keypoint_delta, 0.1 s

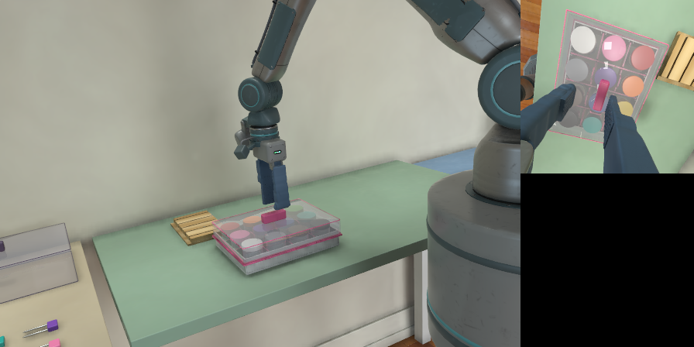R -14 367 1039, -1 100 0, -43 -1 90, 50. Base. Camera 482, -3 28 96, 100 10 0

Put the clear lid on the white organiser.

R500452500500499499500500499 B500500500
